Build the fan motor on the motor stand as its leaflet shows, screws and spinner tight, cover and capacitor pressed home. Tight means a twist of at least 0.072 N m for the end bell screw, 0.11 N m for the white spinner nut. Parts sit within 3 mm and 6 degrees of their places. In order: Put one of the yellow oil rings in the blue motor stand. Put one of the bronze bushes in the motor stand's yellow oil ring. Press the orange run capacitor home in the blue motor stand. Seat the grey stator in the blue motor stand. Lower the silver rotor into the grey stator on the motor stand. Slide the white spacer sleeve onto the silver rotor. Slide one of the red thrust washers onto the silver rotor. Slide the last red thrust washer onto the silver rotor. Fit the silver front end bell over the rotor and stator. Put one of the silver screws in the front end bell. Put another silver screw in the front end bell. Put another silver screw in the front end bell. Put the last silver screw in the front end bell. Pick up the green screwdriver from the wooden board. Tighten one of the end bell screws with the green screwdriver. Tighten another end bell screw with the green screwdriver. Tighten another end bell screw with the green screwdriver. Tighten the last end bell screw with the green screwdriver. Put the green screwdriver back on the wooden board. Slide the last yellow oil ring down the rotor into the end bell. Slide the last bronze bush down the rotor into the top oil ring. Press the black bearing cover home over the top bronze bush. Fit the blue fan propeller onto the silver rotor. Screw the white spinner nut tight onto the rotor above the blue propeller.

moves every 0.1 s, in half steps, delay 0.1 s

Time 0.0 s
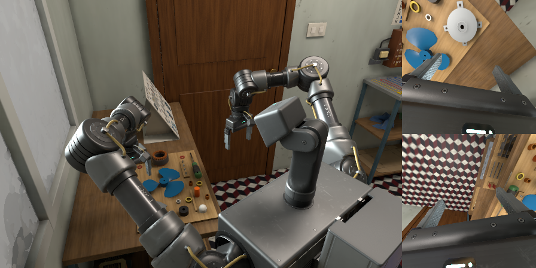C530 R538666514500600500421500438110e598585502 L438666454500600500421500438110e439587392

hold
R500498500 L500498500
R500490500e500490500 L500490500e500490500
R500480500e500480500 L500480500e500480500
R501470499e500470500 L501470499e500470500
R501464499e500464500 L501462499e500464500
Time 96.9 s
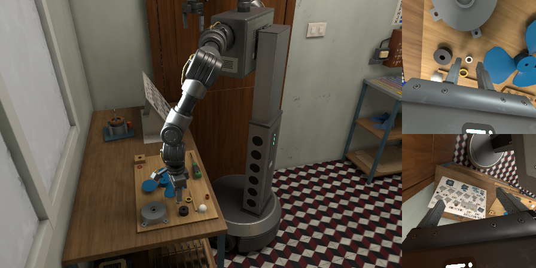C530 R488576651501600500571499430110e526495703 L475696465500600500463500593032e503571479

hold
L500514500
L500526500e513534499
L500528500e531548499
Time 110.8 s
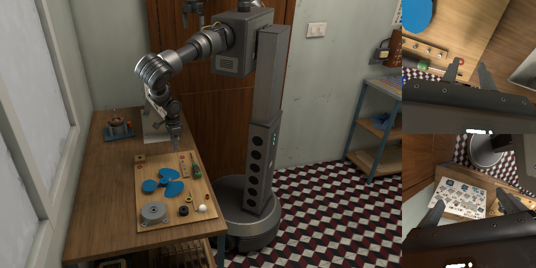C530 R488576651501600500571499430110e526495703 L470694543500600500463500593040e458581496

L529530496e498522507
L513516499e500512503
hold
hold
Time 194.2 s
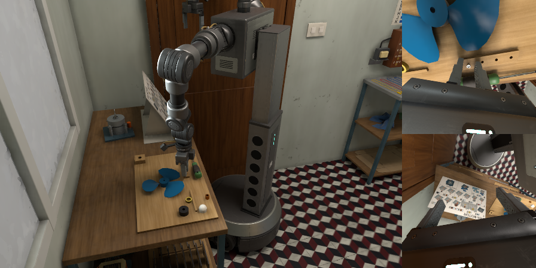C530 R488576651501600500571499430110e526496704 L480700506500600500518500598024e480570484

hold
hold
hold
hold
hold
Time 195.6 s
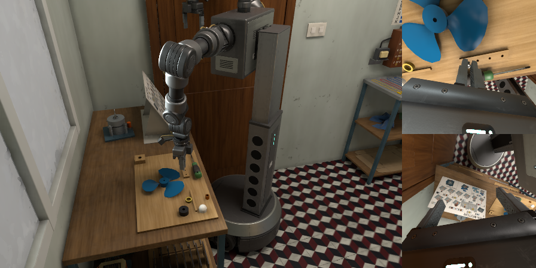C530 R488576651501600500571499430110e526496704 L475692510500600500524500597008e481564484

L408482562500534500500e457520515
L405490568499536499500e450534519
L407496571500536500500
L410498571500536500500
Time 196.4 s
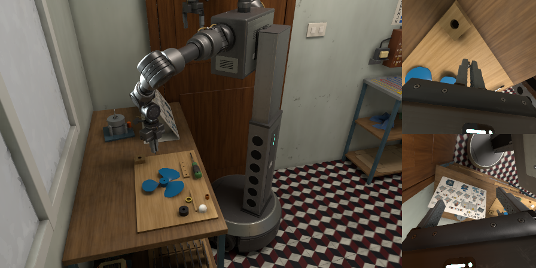C530 R488576651501600500571499430110e526496704 L439689538500600500568500573008e458578496

L421494583499538501500
L422496584499536501500
L425498587500536500500e429526573
L426496589500536500500
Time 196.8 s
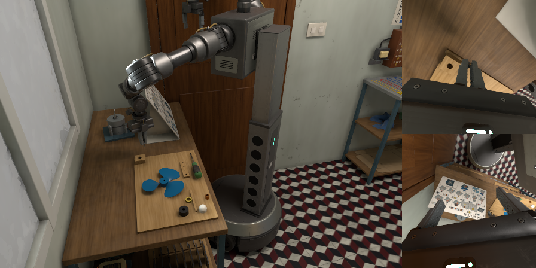C530 R488576651501600500571499430110e526496704 L423688555500600500584499554008e444585508

L429492589499538501500
L433486590499536501500
L438474589500536500500e444498584
L441460589500534500500
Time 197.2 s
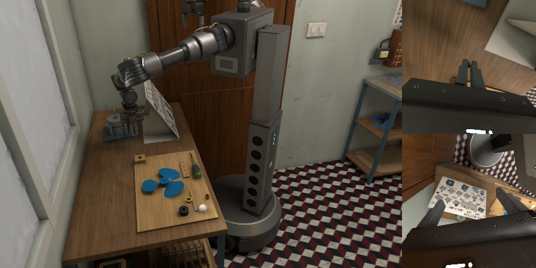C530 R488576651501600500571499430110e526496704 L409685573500600500595500530008e432587525

L445450588500534500500
L449446587499532501500
L452446587500532500500e461466584
L452448587500532500500e463458590
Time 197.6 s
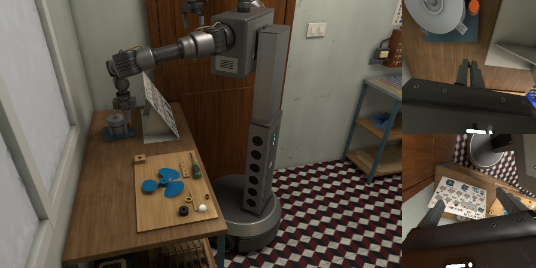C530 R488576651501600500571499430110e526496704 L399675590500600500600500507008e424583541

L452454593500532500500e467456600
L454466596500532500500e471458608
L457498593500532503500e479478608
L462526583500528503500
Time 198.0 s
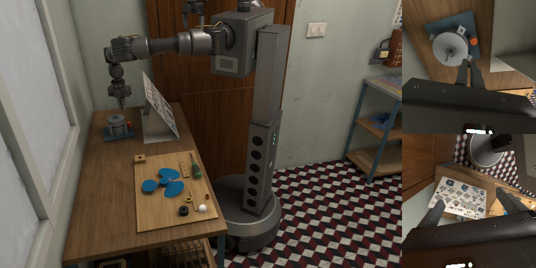C530 R488576651501600500571499430110e526496703 L389669609500600500599500485008e418575562

L473544565501522501500
L484548542500514500500
L492540521
L497528506501502501500
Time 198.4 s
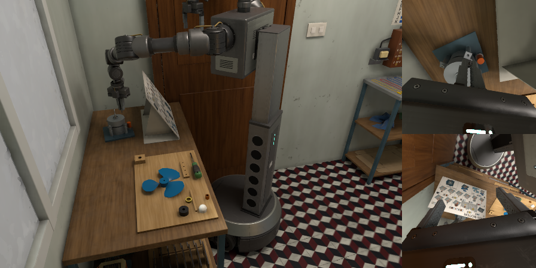C530 R488576651501600500571499430110e526496704 L385677619500600499596499474008e418580576

L501518499
L501514499
L500510500
L500510500
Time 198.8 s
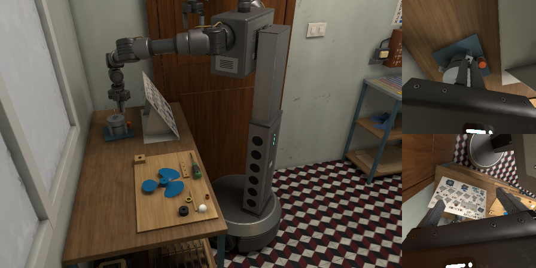C530 R488576651501600500571499430110e526496704 L385680619500600500596500473008e418582576

L500506500
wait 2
L500500500
L500506500
L500510500
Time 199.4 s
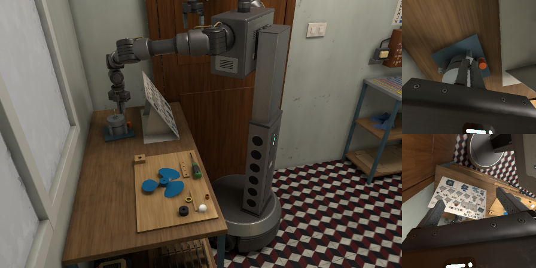C530 R488576651501600500571499430110e526496704 L385681619500600500596500473008e418583577

L500512500
L500508500
L503508500
L503506500
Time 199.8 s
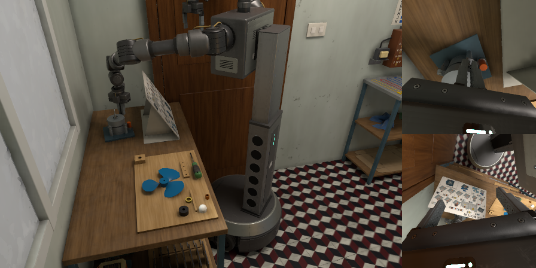C530 R488576651501600500571499430110e526496704 L385684619500600500596500473008e418584577

L501506501
L500506500
L500508500
L500508500
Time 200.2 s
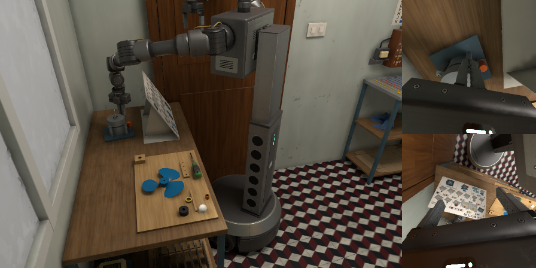C530 R488576651501600500571499430110e526496704 L385685619500600500596500473008e418585577

L500510500
L500510500
hold
hold
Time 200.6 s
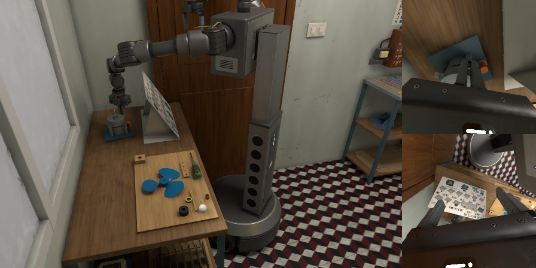C530 R488576651501600500571499430110e526496704 L385687619500600500596500474008e418587578

hold
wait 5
L500500500500500500510
L500500500500500500508
hold
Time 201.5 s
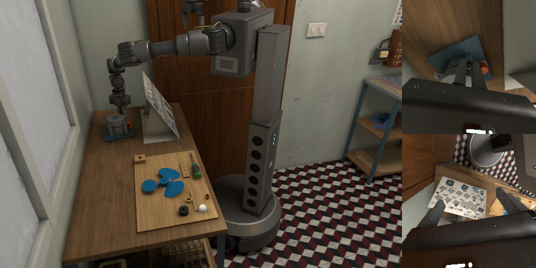C530 R488576651501600500571499430110e526496704 L385687619500600500596500473018e418587578

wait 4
L501500501
hold
hold
hold
L500484500
L500468500
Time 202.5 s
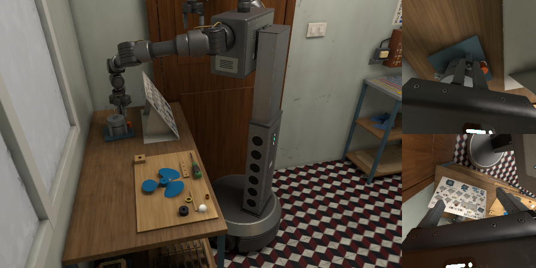C530 R488576651501600500571499430110e526496704 L385686619500600500596500473016e418586578

L500446500
L501432499
L500416500
L500412500
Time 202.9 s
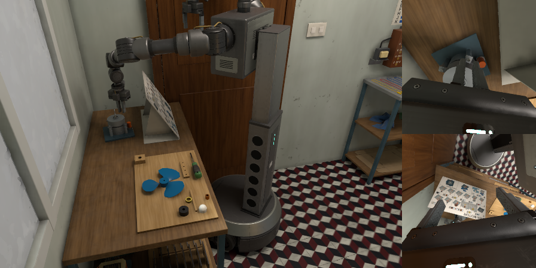C530 R488576651501600500571499430110e526496704 L385675619500600500596500474016e417578574

L500418500
L500432500e500444494
L501452501e501454501
L500466500
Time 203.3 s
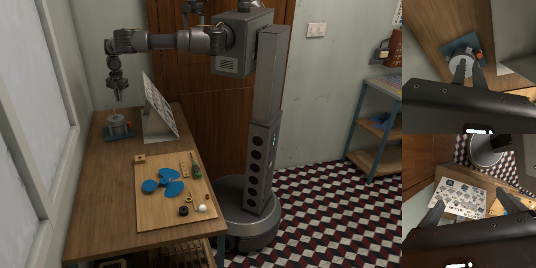C530 R488576651501600500571499430110e526496703 L385660619500600500596501474016e417567572

L500482500
hold
hold
hold
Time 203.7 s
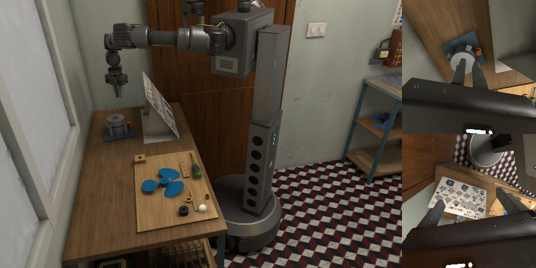C530 R488576651501600500571499430110e526496704 L385657619500600500596500474016e418566572

hold
B500500502
B500500508
B500500517
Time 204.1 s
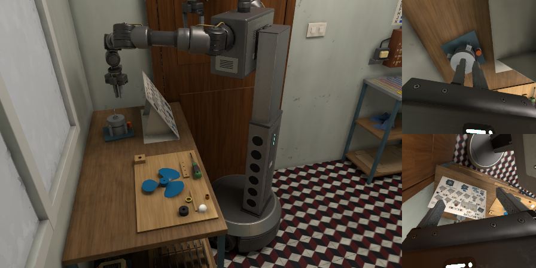C530 R488576650501600500572499430110e525496703 L385657618500600500597500474016e418566571

B500500526
L500500494 B500500534
B500500543
R500500497 B500500551
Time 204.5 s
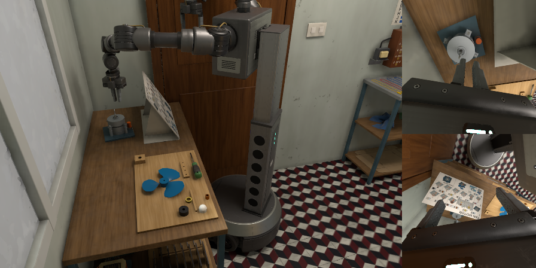C530 R485576643501600500578499437110e517496700 L386657601500600500599500484016e423566557

B500500557
B500500563
L501500499 B500500569
B500500574
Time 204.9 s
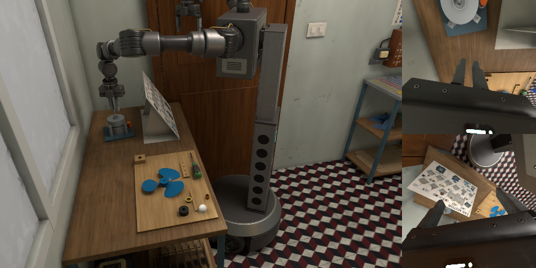C530 R482576629501600500588499453110e504496690 L393657569500600500600500502016e437566533

B500500578
B500500581
L501498499 B501500583
B501500584
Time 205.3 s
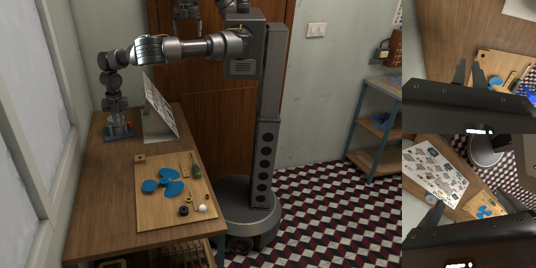C530 R483576610501600500597499475110e489496675 L410657531500600500597500525016e461566507

B500500585
R501500499 B500500583
B500500581
B500500578
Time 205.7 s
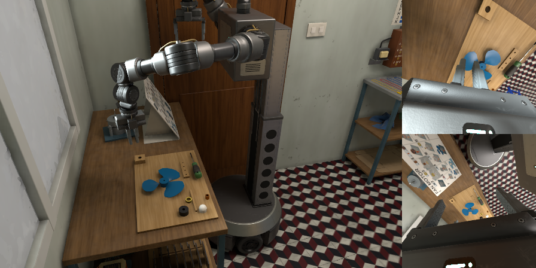C530 R488576591501600501600499499110e478496655 L436657496500600500588500548016e492566486

B500500575
B500500571
B500500565
R500498503 B500500559
